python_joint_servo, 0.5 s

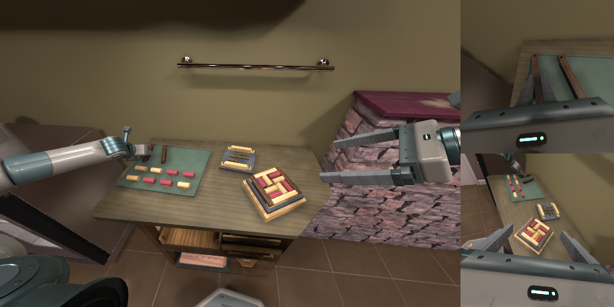R joints 57 52 -18 137 -83 86 7, 475 -167 1098, 35 68 -65, 92 -39 8, 128. L joints 49 82 -66 108 -142 50 66, 630 600 829, 67 23 -71, 32 -95 0, 19. Torso joints 633. Base. Camera 136 21 1366, 73 18 -66, 24 -97 0
right.servo_j([0.988, 0.900, -0.319, 2.398, -1.452, 1.499, 0.120])
right.gripper.move(0.128)
left.servo_j([0.859, 1.424, -1.147, 1.890, -2.483, 0.866, 1.144])
left.gripper.move(0.019)
torso.move(0.633)
base.move(0.000, 0.000, 0.000)

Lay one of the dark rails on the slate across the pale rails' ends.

left.servo_j([0.886, 1.434, -1.127, 1.911, -2.440, 0.902, 1.113])
left.gripper.move(0.000)
